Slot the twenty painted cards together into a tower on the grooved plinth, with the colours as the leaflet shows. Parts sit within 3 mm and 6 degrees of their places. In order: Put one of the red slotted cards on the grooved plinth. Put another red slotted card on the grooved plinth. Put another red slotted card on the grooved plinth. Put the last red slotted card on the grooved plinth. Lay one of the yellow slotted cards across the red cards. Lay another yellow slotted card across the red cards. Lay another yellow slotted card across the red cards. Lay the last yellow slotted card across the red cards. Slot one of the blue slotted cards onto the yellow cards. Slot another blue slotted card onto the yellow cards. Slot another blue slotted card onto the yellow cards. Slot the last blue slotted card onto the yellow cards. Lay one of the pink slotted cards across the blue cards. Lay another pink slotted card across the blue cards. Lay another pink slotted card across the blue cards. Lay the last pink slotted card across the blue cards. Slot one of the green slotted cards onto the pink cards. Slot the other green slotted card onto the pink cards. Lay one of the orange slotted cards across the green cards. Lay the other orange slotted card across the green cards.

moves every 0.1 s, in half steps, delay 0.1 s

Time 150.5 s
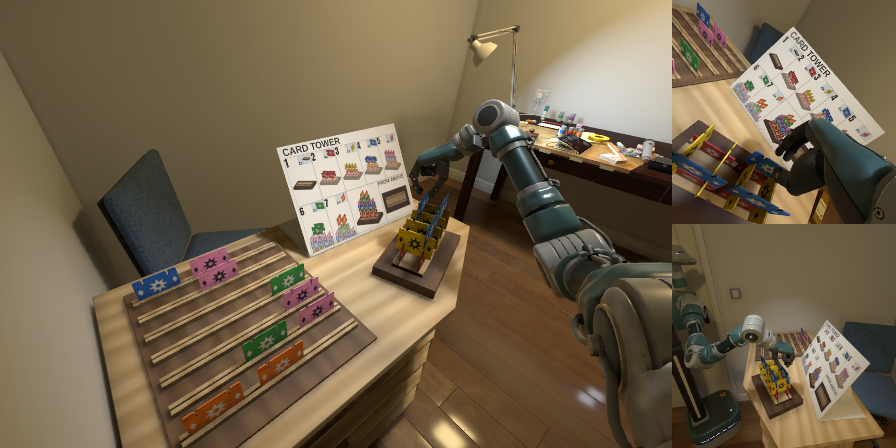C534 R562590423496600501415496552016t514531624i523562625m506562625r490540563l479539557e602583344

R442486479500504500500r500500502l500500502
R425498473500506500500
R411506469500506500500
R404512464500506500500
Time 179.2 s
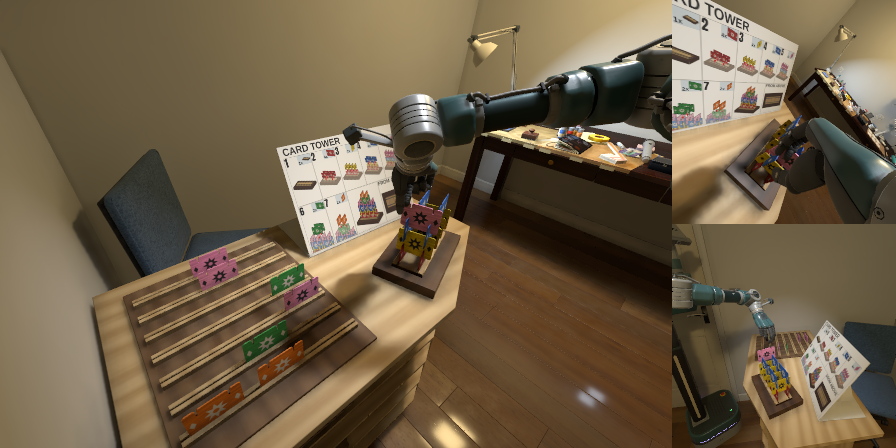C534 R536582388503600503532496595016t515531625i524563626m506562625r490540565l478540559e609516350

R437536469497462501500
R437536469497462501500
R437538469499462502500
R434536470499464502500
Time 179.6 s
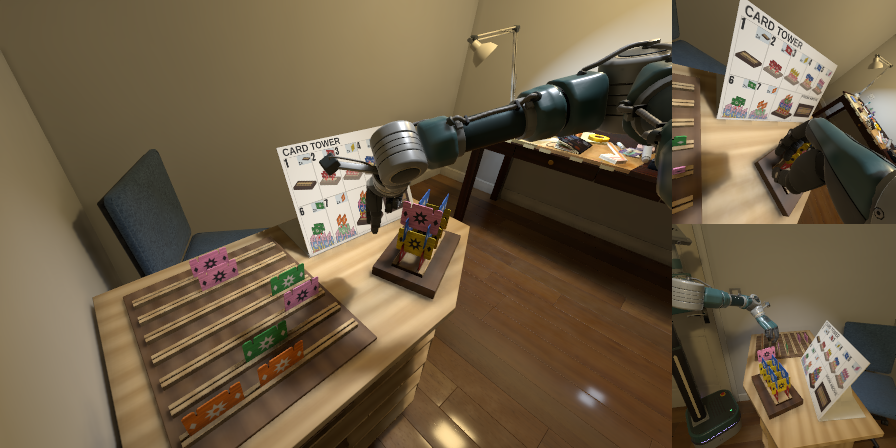C534 R522591382501600502503498600016t515531625i524563626m506562625r490540566l478540559e602518354

R436536470498464499500
R436538470498462499500
R436538470499462502500
R437536469497462501500
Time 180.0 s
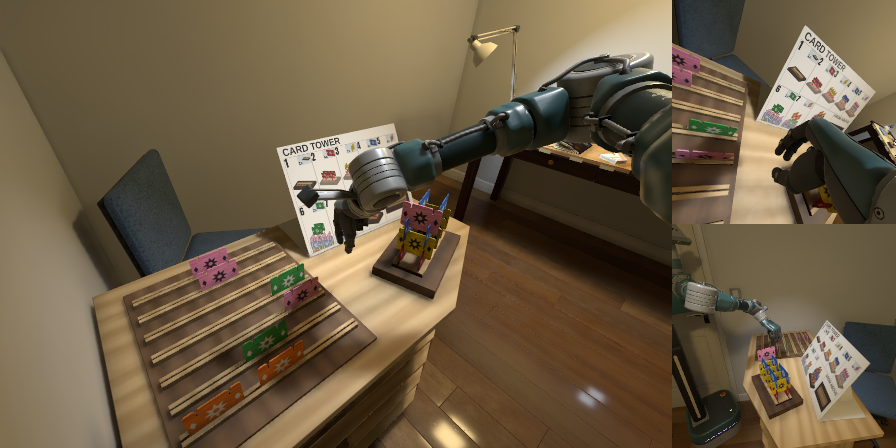C534 R506601375501600501472499596016t515531625i524563626m506562625r490540566l478540559e591524358

R437536469497462501500
R438536471499464502500
R440536472499466502500
R451532475497470501500
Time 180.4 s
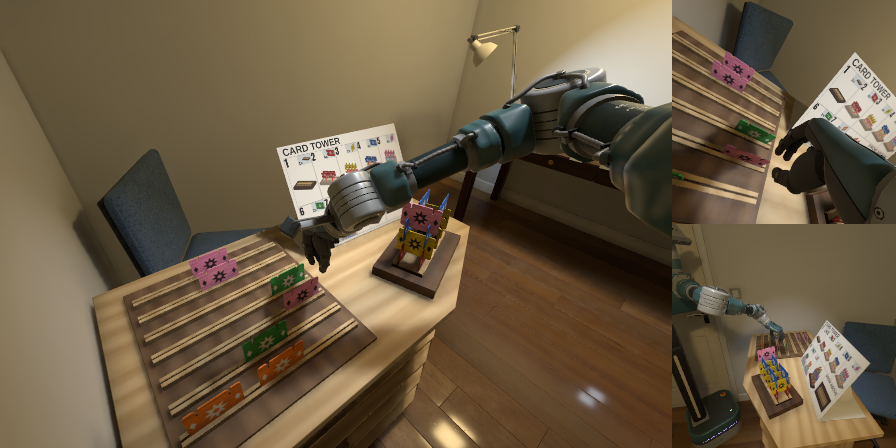C534 R493608370501600500449500586016t515531625i524563626m506562625r490540566l478540559e584528360

R466528482499478502500
R482518490499488502500
R496508494
R501502498
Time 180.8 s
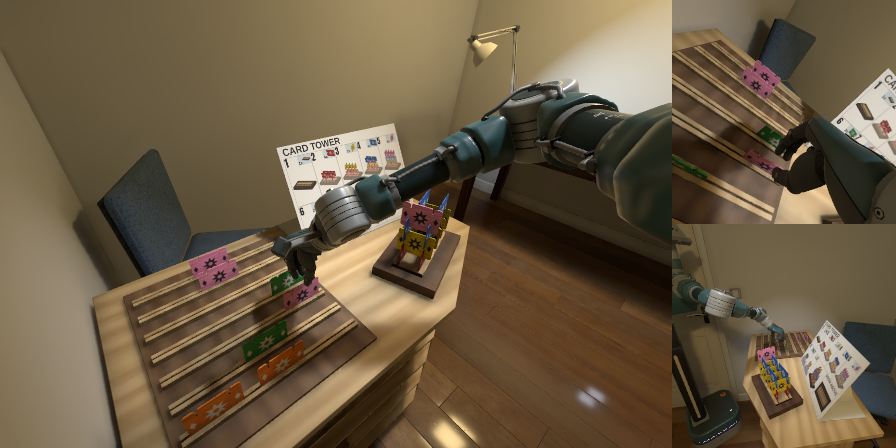C534 R486613367500600499438501578016t515531625i524563626m506562625r490540566l478540559e578532361

hold
hold
hold
R499506496502500501500
R497518497t500502500i500499500
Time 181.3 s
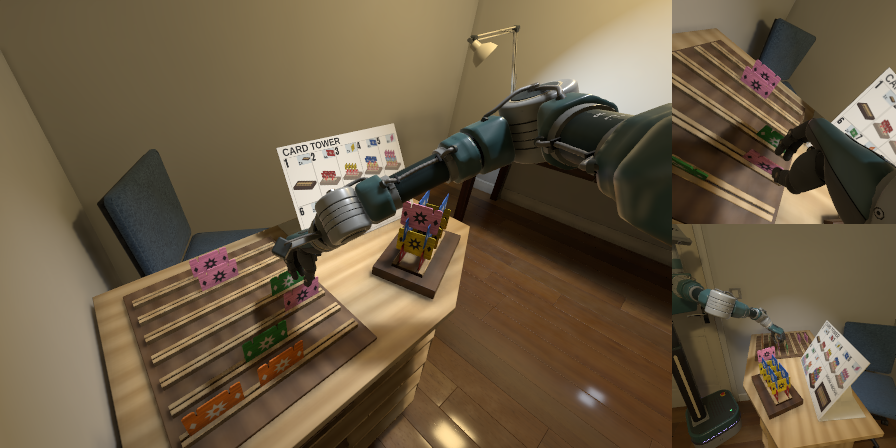C534 R486614367500600499438501578016t515531625i524563626m506562625r490540566l478540559e578532361

R497528497t500506500i500494500m500496501
R499530497t500506500
R501526496t500506500i500494500m500495500
R501518496t500506500i500494500m500494500
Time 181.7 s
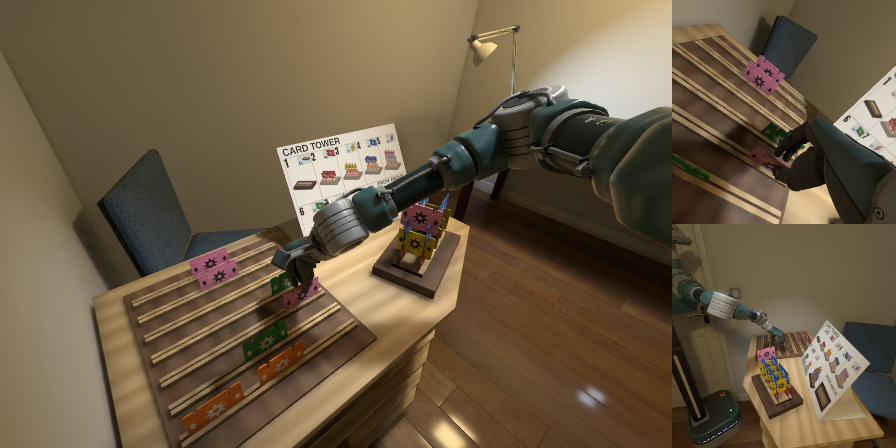C534 R486620367500600500438500578007t515537625i524558626m506559626r490540566l478540559e575535361

R501510498t500506500i500494500m500494500
R501504498m500494500
R501502496t500505499i499497499m500499499
Rt501510496i498495497m500498497r500500498l501500499
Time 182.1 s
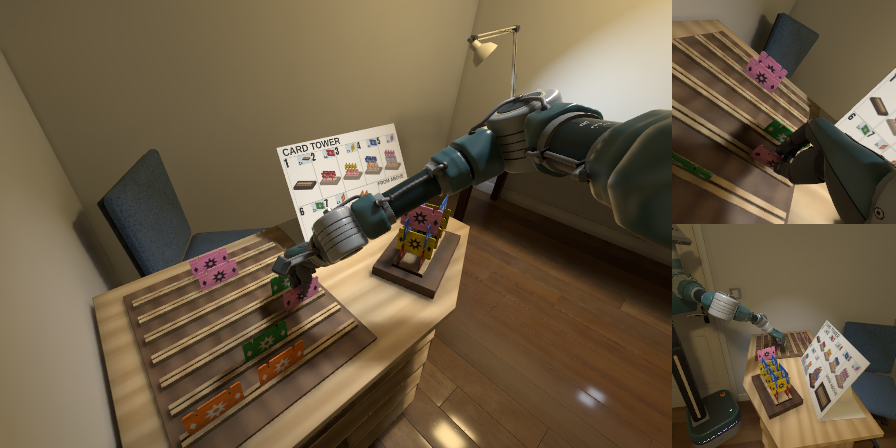C534 R485622367500600500438500578000t515540626i525554626m506554626r490540566l478540559e574535361

Rt501515494i498493497m499496497r500500497l501500497
Rt501515494m499495497
Rr500500497
Rr500500497l500500498
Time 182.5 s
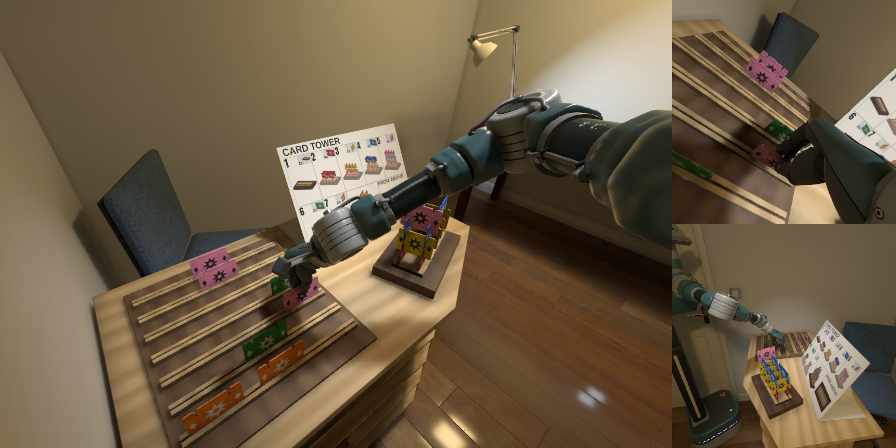C534 R485622367500600500438500578000t515542625i525554626m506554625r490540563l479540557e574535361

Rl500500498
R501490498r500500497l500500498
R501476498l500501498
R503454499r500501497l500501498
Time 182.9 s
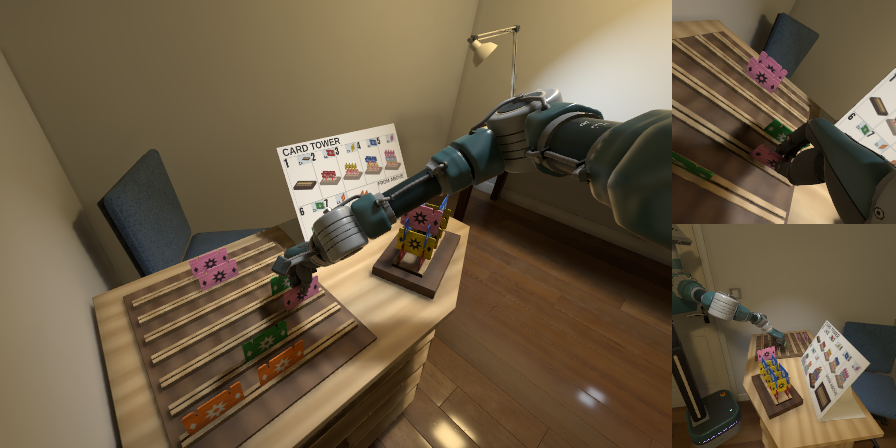C534 R485620367500600500438500578000t515542625i525554626m506554625r490540560l479540554e575534361

R503436499
R509426503502506501500r500501498l500501498
R524422510503512499500
R542424520501520498500
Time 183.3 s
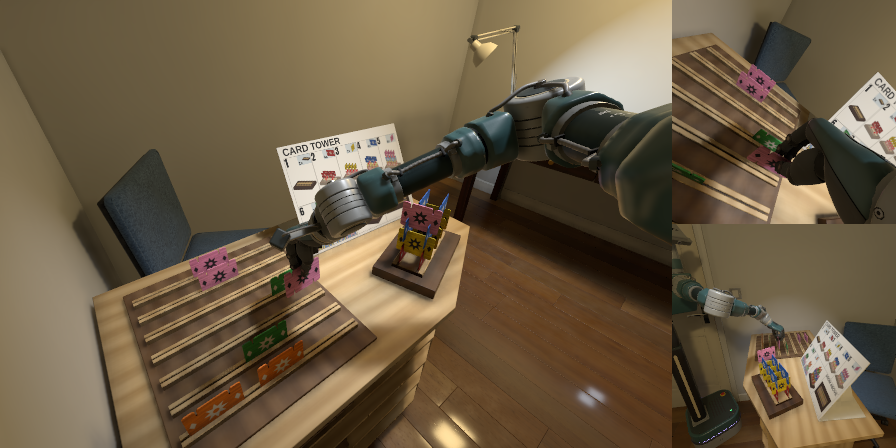C534 R487607368500600501440499580000t515542624i525553626m506555625r490541557l478541552e579531361

R558428528500528500500t502513495m500494497r499501499
R571436534500534500500
R576446538503536499500
R576452538503538499500r500502499
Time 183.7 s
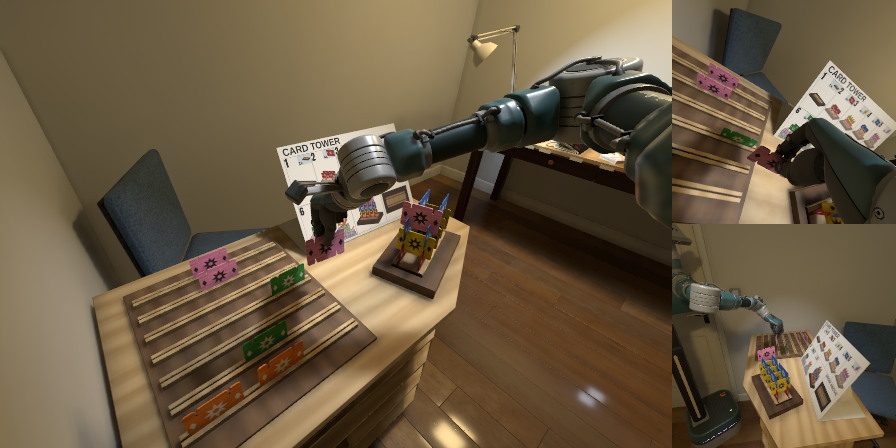C534 R501592375500600501459499591000t515541624i524553626m506554625r490542556l478542551e590524358

R576454538500538500500
R576456538500538500500
R576456538503538499500
R576456538503538499500
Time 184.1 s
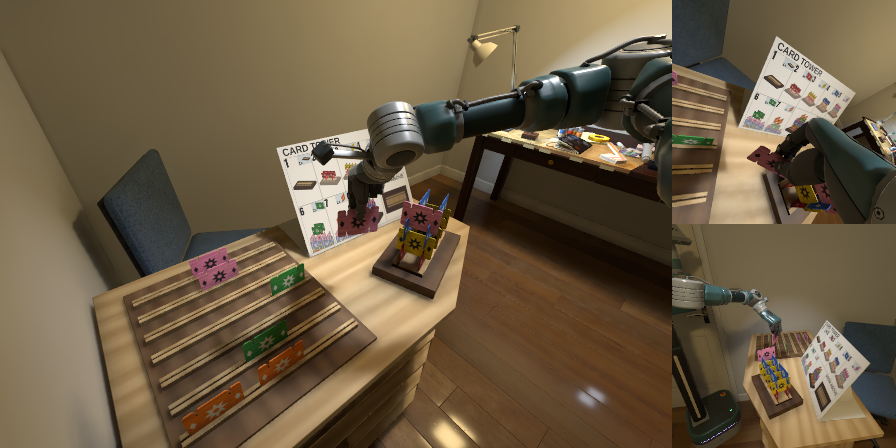C534 R517583383500600502487498599000t515541624i524553626m506554625r490543556l478542551e601518354

R576456538503538499500
R576456538503538499500
R576456538501538498500
R576458538500538500500
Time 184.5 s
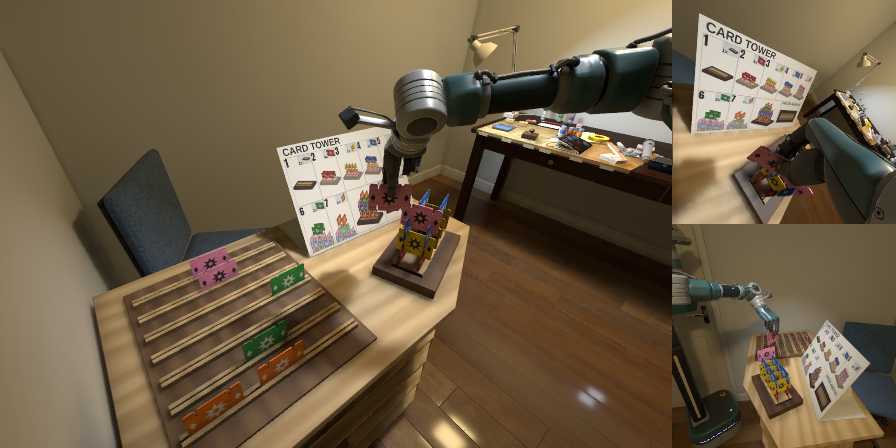C534 R534573392501600503516497599000t515541624i524553626m506554625r490543556l478542551e610513349

R575462540502538501500
R572474537503534499500
R563490531503530499500
R551510525503526499500
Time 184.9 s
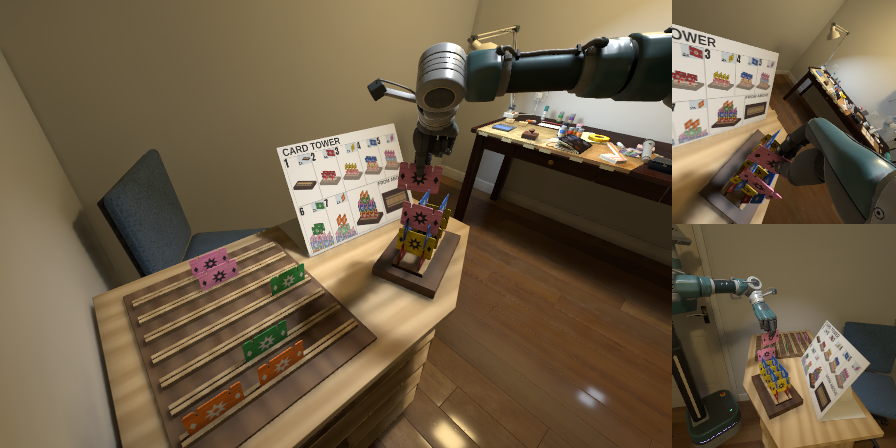C534 R552567402501600503544497590000t515541624i524553626m506554625r490543556l478542551e616510343

R537528516501520498500
R522542509501512498500
R511552504
R504548499
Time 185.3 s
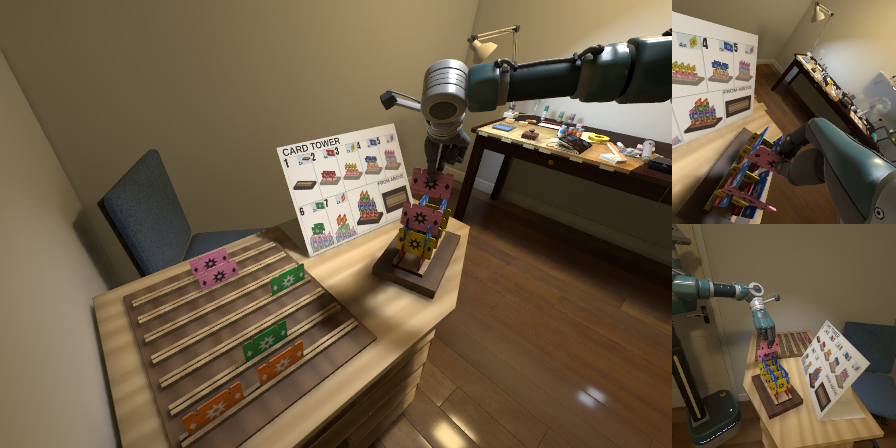C534 R558574405503600503553496585000t515541624i524553626m506554625r490543556l478542551e616509343

R501534496
R499518496
hold
R499500497
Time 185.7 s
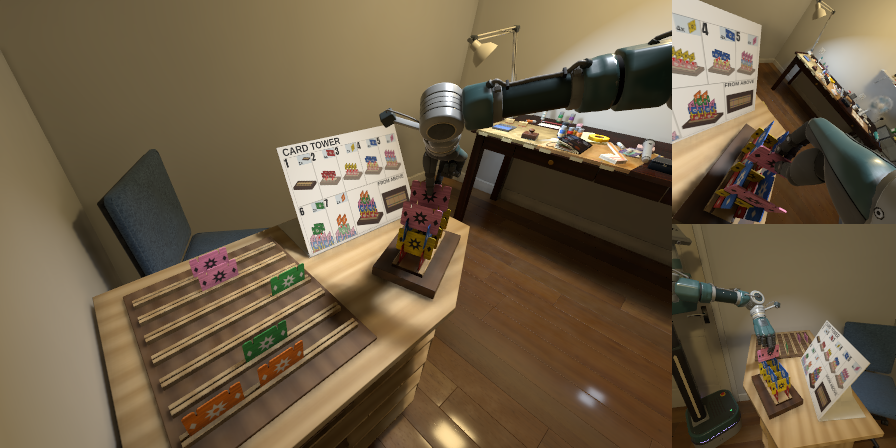C534 R558580405503600503553496585000t515541624i524553626m506554625r490543556l478542551e615510344

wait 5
R499500497499502502500
R501502496501508503500
R501504496504514501500
R501506498504510501500
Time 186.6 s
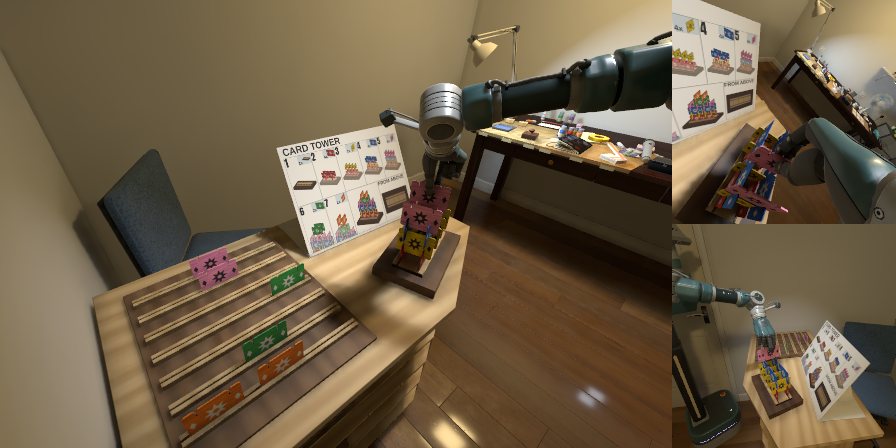C534 R558581405502600503555496584000t515541624i524553626m506554625r490543556l478542551e615510345

R501510498
R501510496
R499510496
R499508497
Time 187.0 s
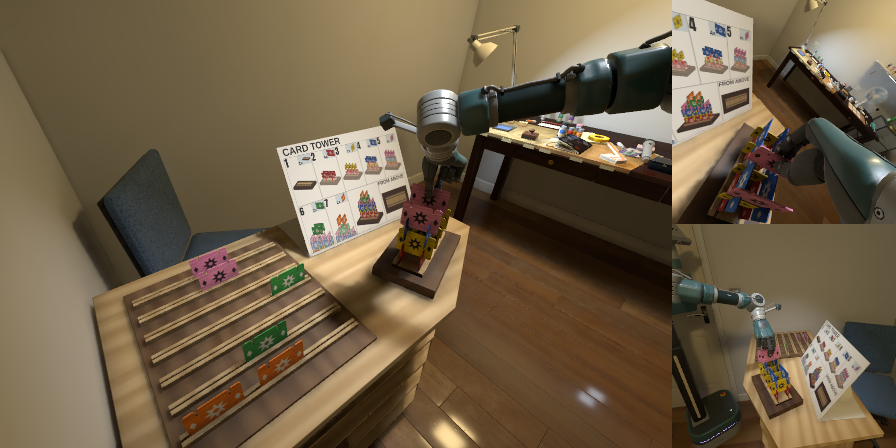C534 R558583405501600505559495581000t515541624i524553626m506554625r490543556l478542551e614510345

R499508497
R501510498
R501510498
R499510497
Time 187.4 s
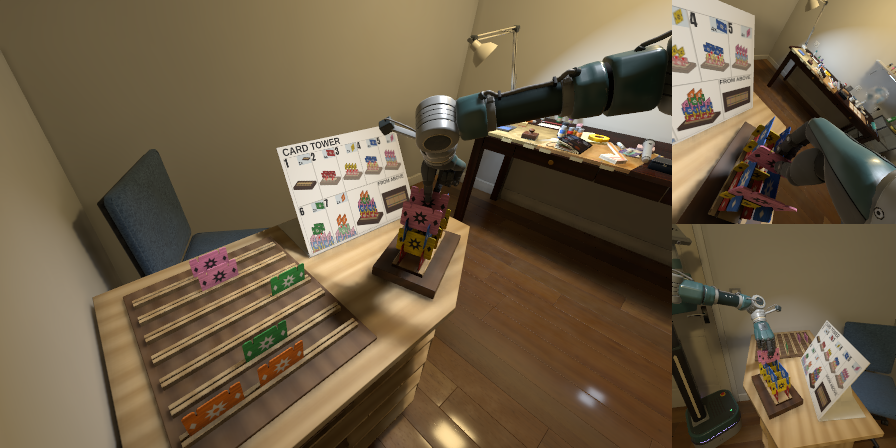C534 R558586405501600505559495581000t515541624i524553626m506554625r490543556l478542551e613511346

R499510497
R499510497
R499508497
R501506498
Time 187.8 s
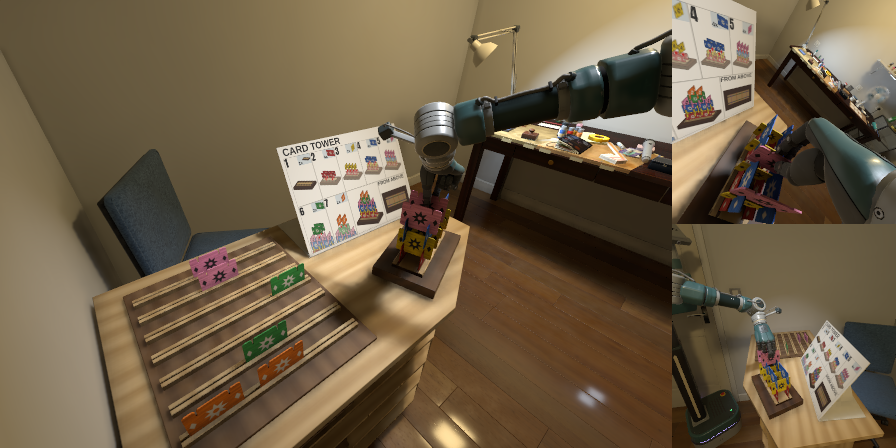C534 R558588405501600505558495581000t515541624i524553626m506554625r490543556l478542551e613511346

R501504498
hold
hold
hold
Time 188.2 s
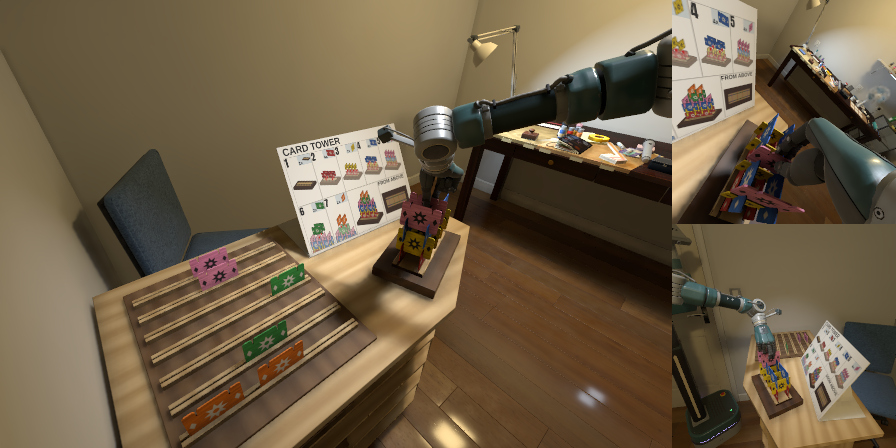C534 R558589405501600505558495581000t515541624i524553626m506554625r490543556l478542551e612511347

Rt502510497i499496498m500496498
Rt501503499i500499499m500499499
R501496498t500499500i500501500m500501500
R501494498t500499500i500501500m500501500
R499494497t500498500i500502500m500502500
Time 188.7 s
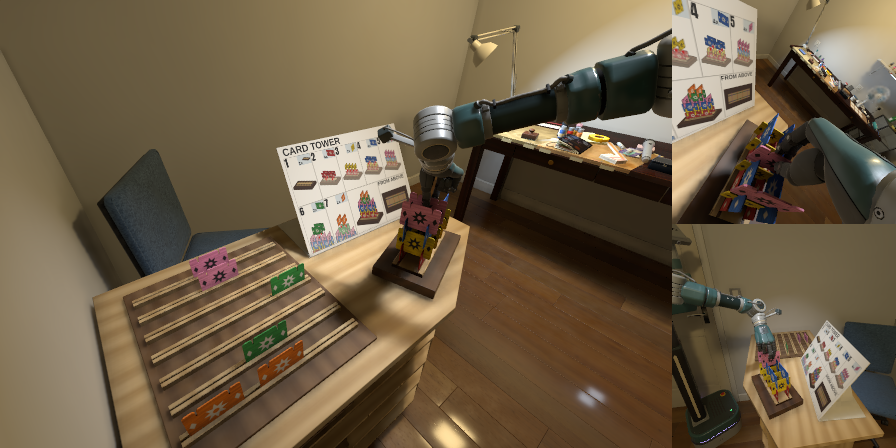C534 R558589405501600505558495581000t515540625i525554626m506556625r490543556l478542551e612511347

R499496497t500498500i500503500m500503500
R499492497t500493500i500507500m500506500r500499502l500500501
R501480498t500492500i499508500m500507500r500498504
R501468498i499505500m500504501r500496505l501498505
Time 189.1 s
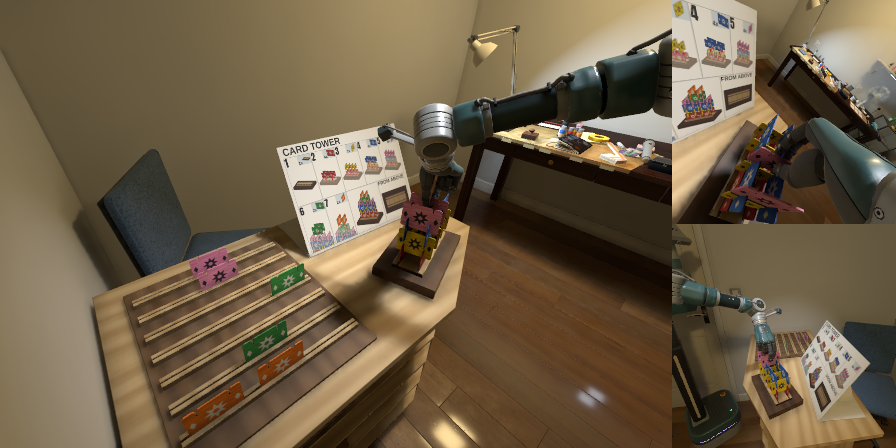C534 R558587405501600505558495581009t515536625i525559626m506560625r490543557l478542552e613511346

R497458497r500498506l500499503
R489454496500498500500r500500504l501497504
R477464492500494500500r500501503l501498503
R461480491500488500500r500500502l501499503
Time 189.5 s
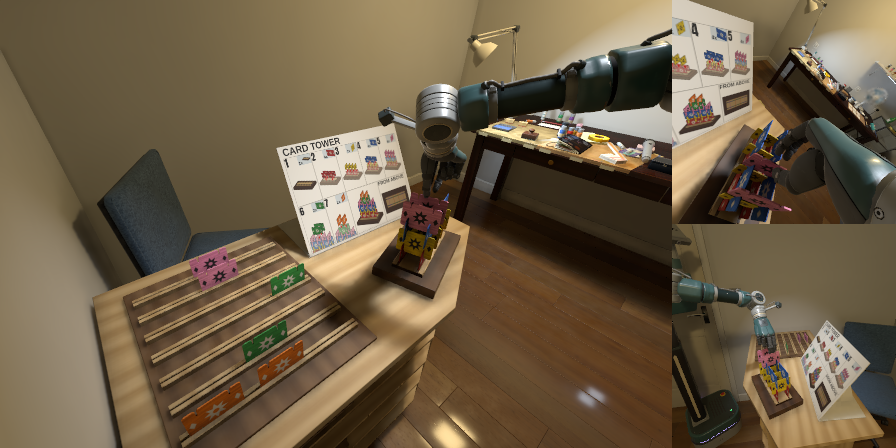C534 R557579405501600505558495581017t515531625i524563626m506563626r490540563l478540556e614510345

R439496488498482499500r500500502
R423508483498476499500r500500502
R411518481500472500500l500500501
R404524479500470500500
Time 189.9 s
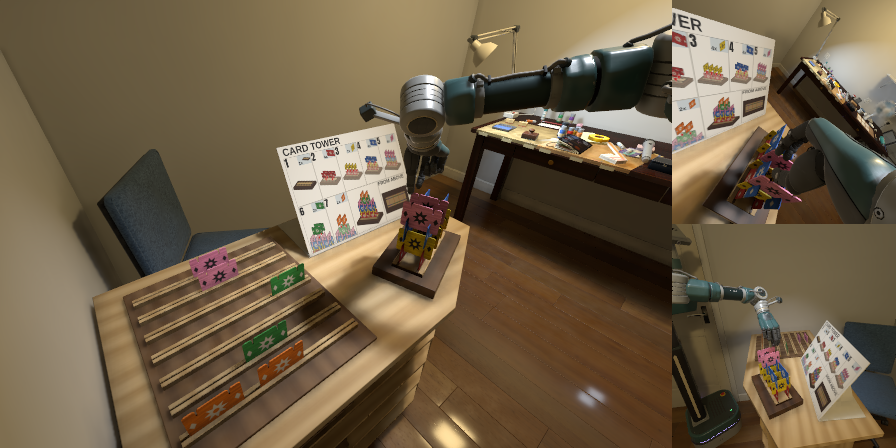C534 R542578402501600504545496589017t515531625i524563626m506563626r490540565l479539559e607514351

R400528477498470499500
R402530478498470499500
R402530478500470500500
R402530478500468500500
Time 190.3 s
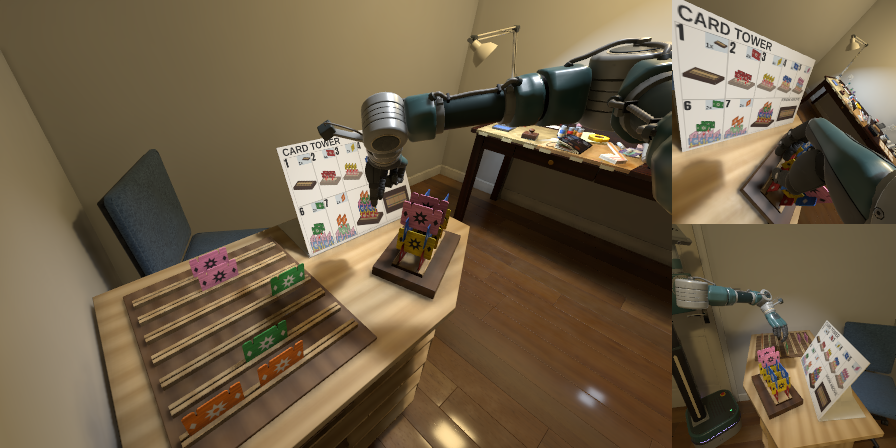C534 R523584398501600503526497597017t515531625i524563626m506563626r490540566l479538559e597519356

R404530479499468502500
R404528479499470502500
R404528479500470500500
R402528478500470500500
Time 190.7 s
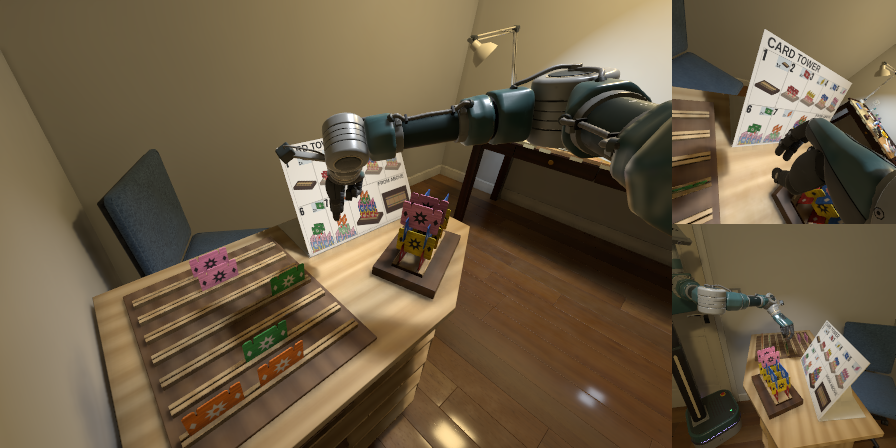C534 R501591394500600503503497600017t515531625i524563626m506563626r490540566l479538559e583527360

R402528478499470502500
R402528478499470502500
R404530479499470502500
R404530479500468500500
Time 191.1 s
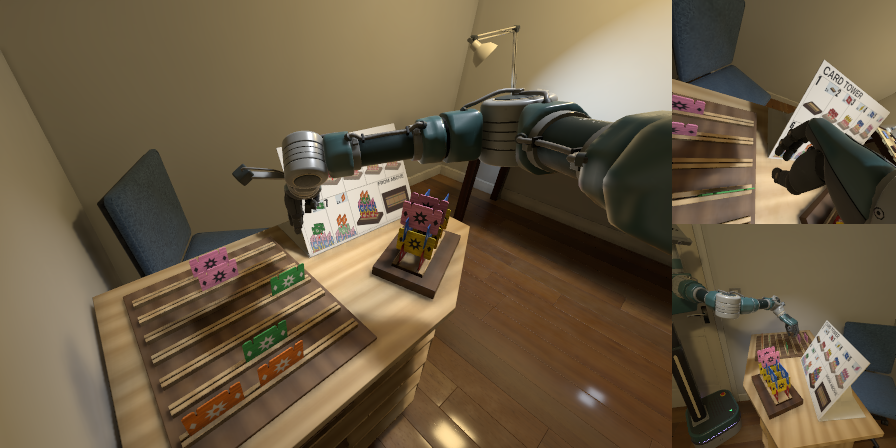C534 R479598390500600502480498598017t515531625i524563626m506563626r490540566l479538559e568535361

R402528478500468500500
R402528478499470502500
R406528479499470502500
R411528481500472500500
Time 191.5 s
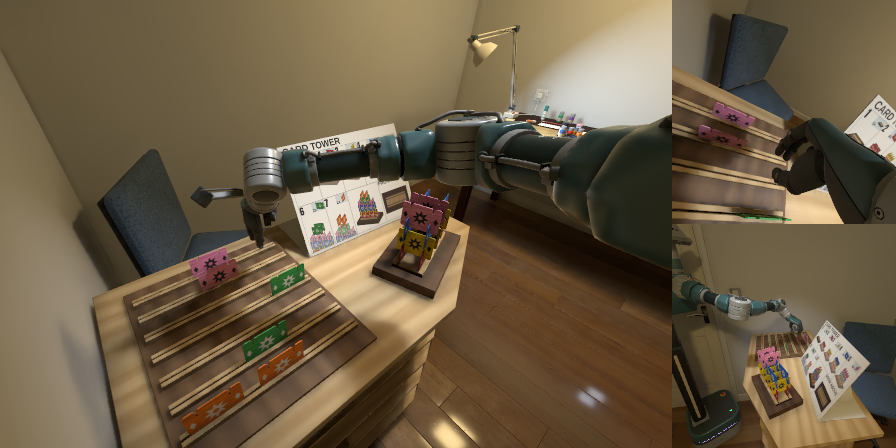C534 R458604386500600500457500591017t515531625i524563626m506563626r490540566l479538559e551543359

R422526482500476500500
R435522485499480502500
R455518489501486503500
R473514493501490503500
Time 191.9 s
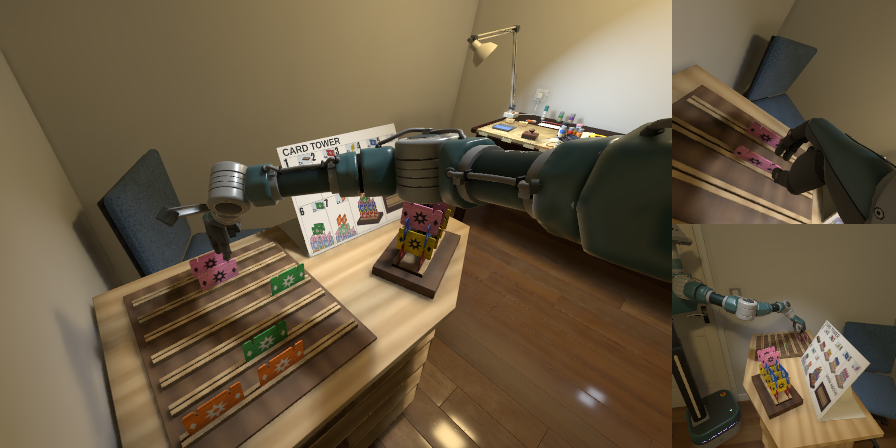C534 R439611382501600499440501580017t515531625i524563626m506563626r490540566l479538559e535548353

R489508494
hold
R503500499
hold
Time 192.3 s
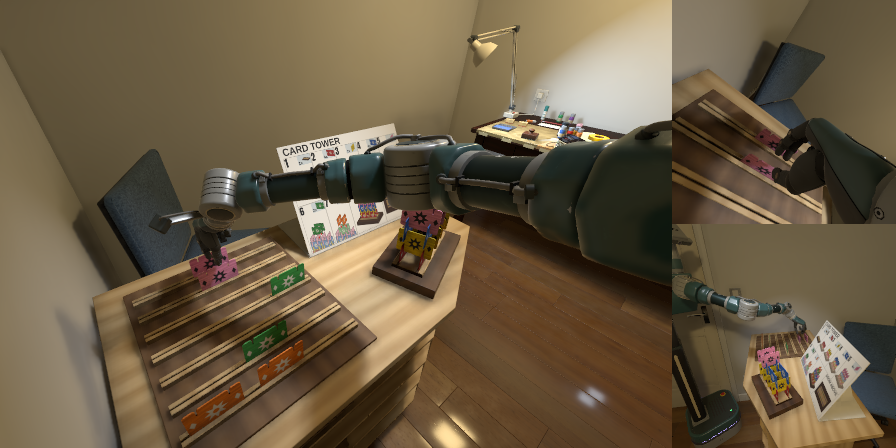C534 R436613382500600500438500578017t515531625i524563626m506563626r490540566l479538559e534549352

hold
R501498496
R503502492
R504508489t500502500i500498500m500498500
R504522489t500506500i500494500m500494500
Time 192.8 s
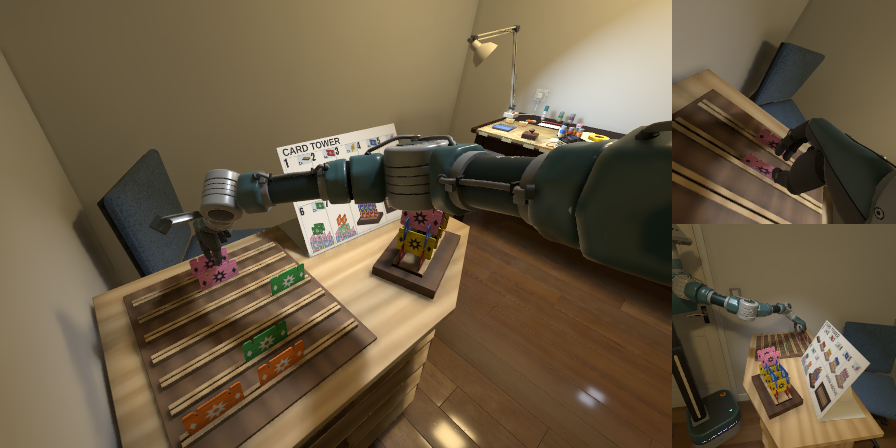C534 R436614381500600500438500578017t515531625i524563626m506563626r490540566l479538559e534549352

R503536492
R501536496501500498500t500506500i500494500m500494500
R501522498t500506499i500494499m500494499
R503510497t500505499i500494499m500494499
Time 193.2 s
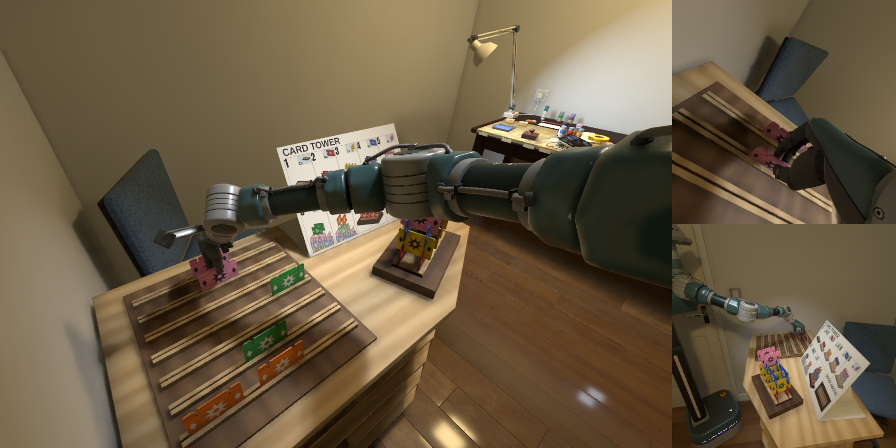C534 R436621380501600500438500578004t515537625i524556626m506556626r490540566l479538559e533552350

R503506497t500504500i500496500m500497500
Rt501505498i499498499m500498498r500500499l500501500
Rt501510496i498496498m499496497r500500497l501501498
Rt501513495i498495497m499495497
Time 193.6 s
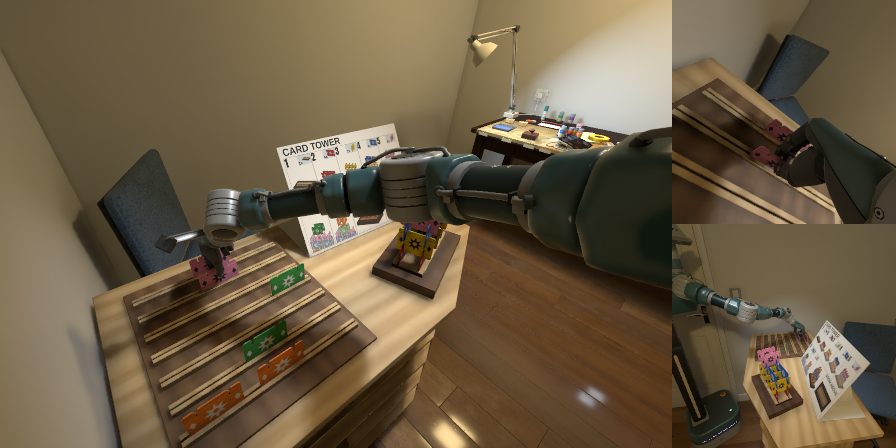C534 R437622380501600500438500578000t515539625i524553626m507553625r490540566l478539559e533553350

Rr500500497l501501497
Ri499494498r500500497
Rl500500498
Rr500500497l500500498
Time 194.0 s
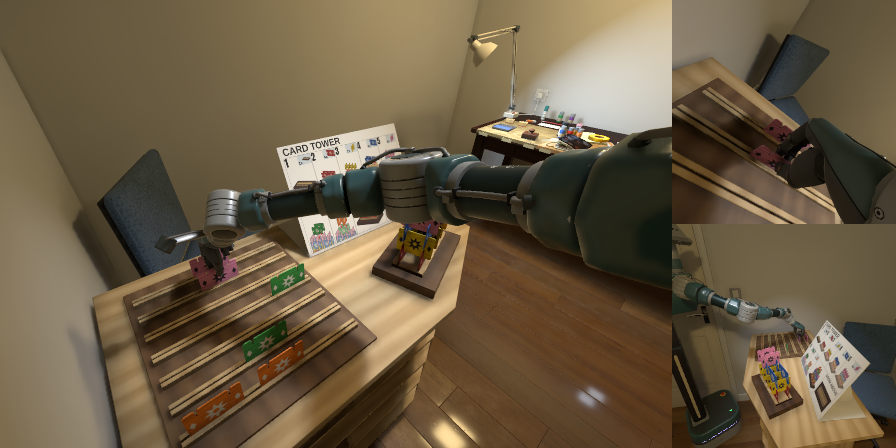C534 R437622380501600500438500578000t515541624i524553625m506553625r490540562l479540556e533553350

R501490498
R501476498r500501497l500501498
R503456499
R505442497r500501497l500501498
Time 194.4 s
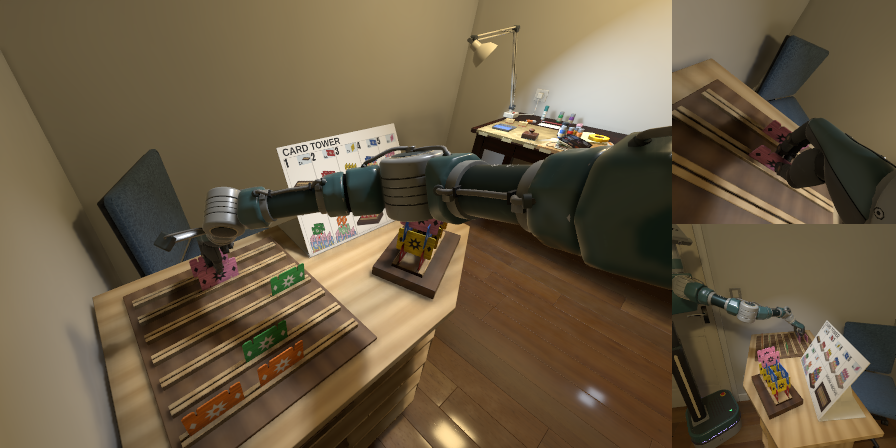C534 R436619380501600500438500578000t515540624i524553625m506553625r490541559l479541553e534551351

R513434500500504500500
R526434504500508500500
R549438512500514500500t502512496r499501499l500501499
R568444516500518500500
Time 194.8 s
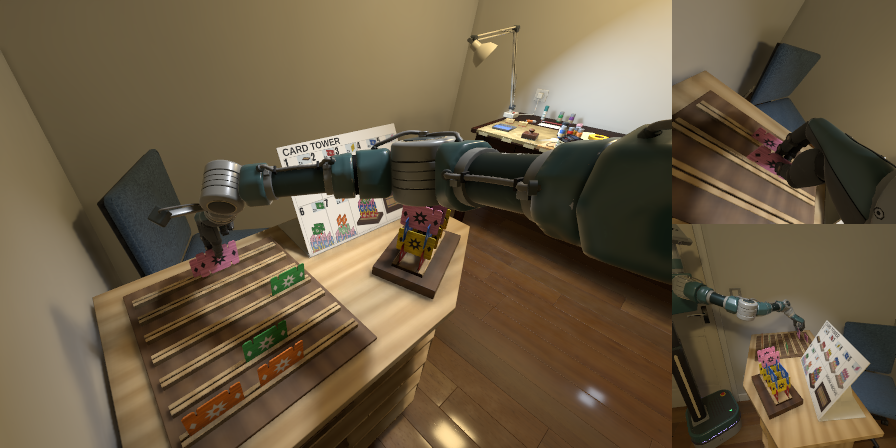C534 R439607381500600500440500580000t515540624i524553625m506553625r490541557l478541552e538547354

R582450521500522500500
R592458522500524500500
R596464523500526500500
R597466524501528498500
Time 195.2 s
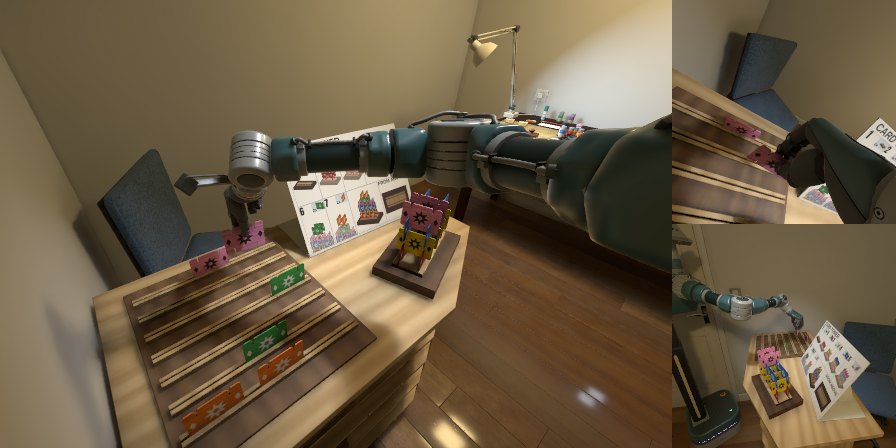C534 R456596386500600501453499588000t515541624i524553625m506553625r490542556l478542551e552542359

R597468524501528498500
R597466524501526498500
R597468524501526498500
R596468523500526500500
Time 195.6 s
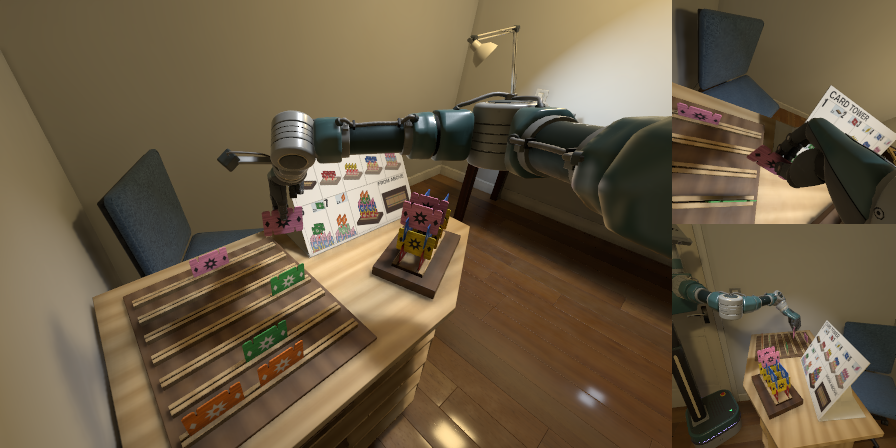C534 R480588392500600501475499597000t515541624i524553625m506553625r490542556l478542551e572533361

R596466523502526501500
R597466524501528498500
R597466524501528498500
R596468523500526500500
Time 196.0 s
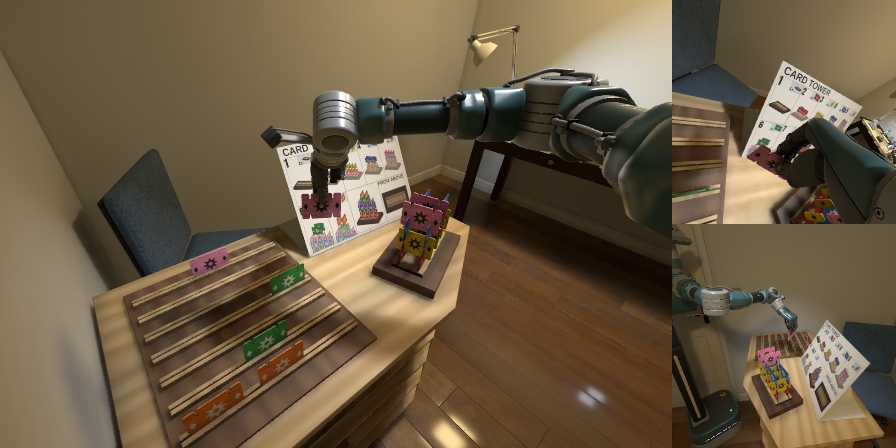C534 R501581398500600502495498600000t515541624i524553625m506553625r490542556l478542551e587525359

R596468523500526500500
R597466526501526498500
R596466523501526498500
R596466523503526499500
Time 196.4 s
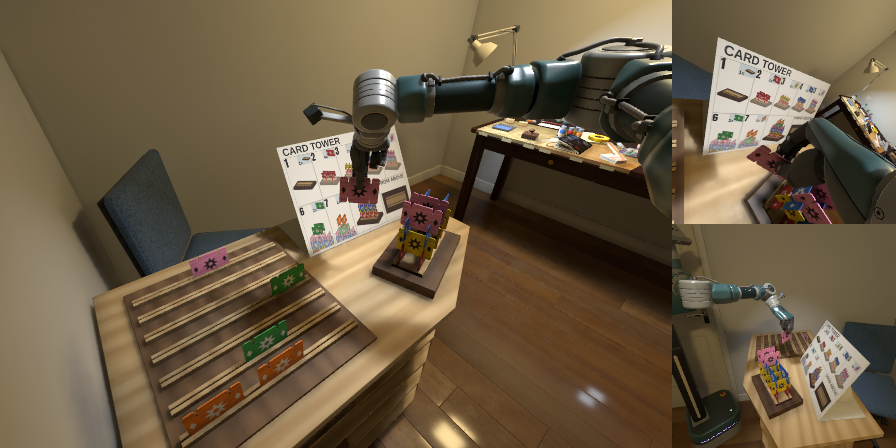C534 R522574404501600503515497599000t515541624i524553625m506553625r490542556l478542551e600515354

R596466523502526501500
R597466524500526500500
R595470525500528500500
R593476524501526498500
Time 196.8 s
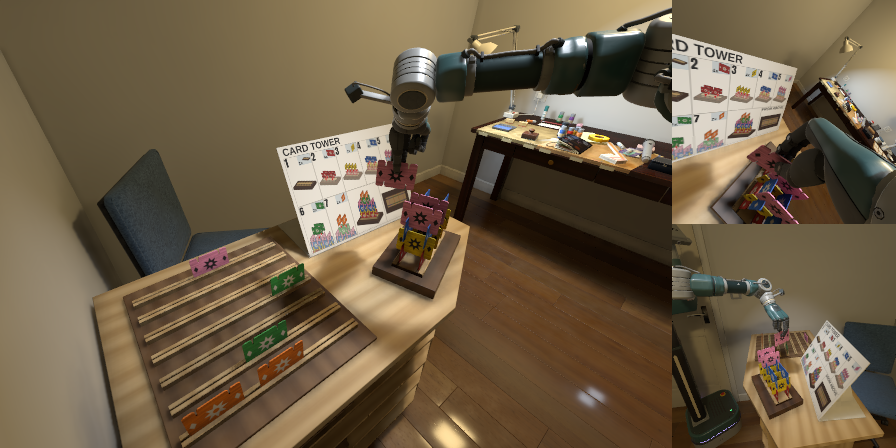C534 R543567410501600503534497594000t515541624i524553625m506553625r490542556l478542551e610507347

R582490521501522498500
R571504515503520499500
R553522511502516501500
R537536508500512500500
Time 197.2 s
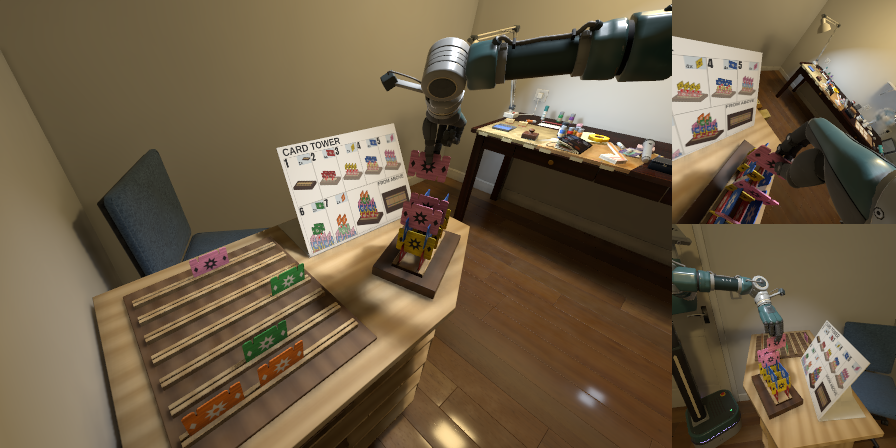C534 R559566414502600503548496588000t515541624i524553625m506553625r490542556l478542551e614503343

R522548503
R511552499501502498500
R503546499
R499532497
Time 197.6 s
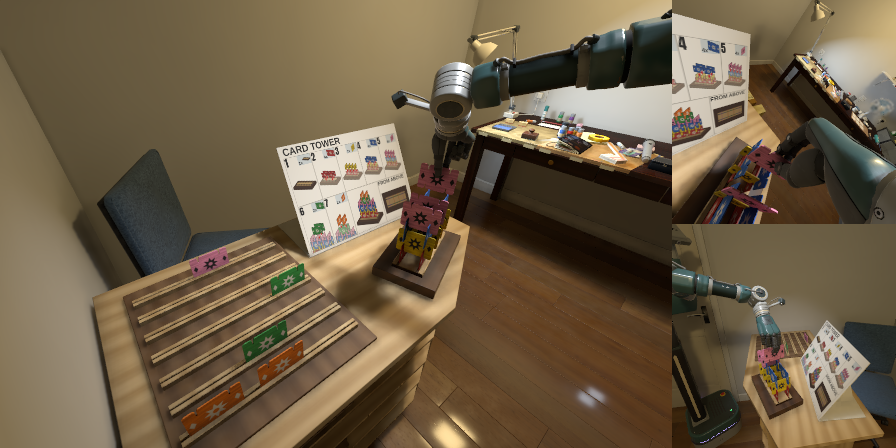C534 R565576416502600503553496585000t515541624i524553625m506553625r490542556l478542551e614503343

R499516497
hold
hold
hold
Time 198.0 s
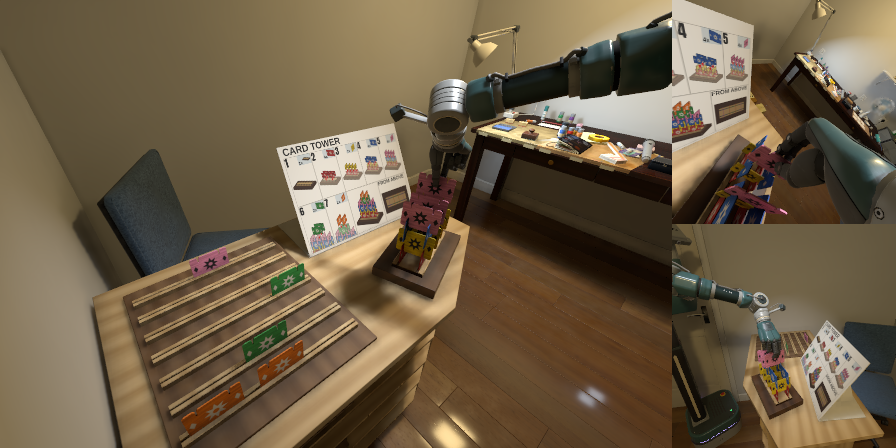C534 R565580416503600504553496585000t515541624i524553625m506553625r490542556l478542551e613504345

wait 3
R501500498500502500500
R499504497501504498500
R497506497501504496500
R497508497
R499510497
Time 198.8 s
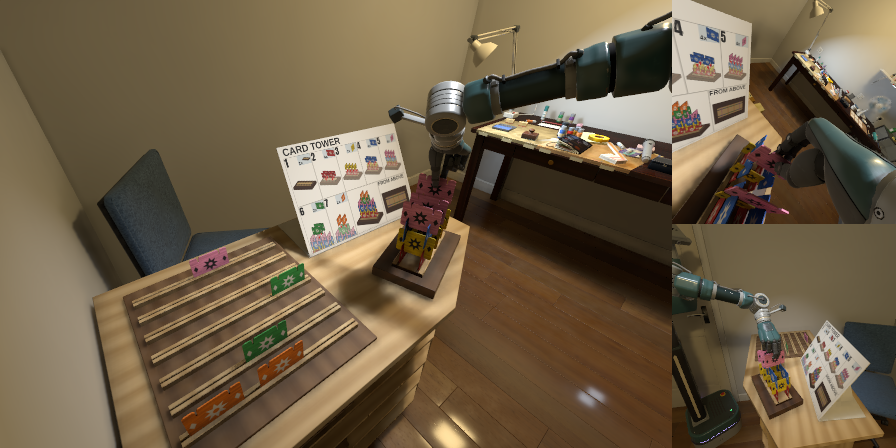C534 R564581416504600504555495584000t515541624i524553625m506553625r490542556l478542551e612505345

R501510498
R501510498
R501510496
R499510496
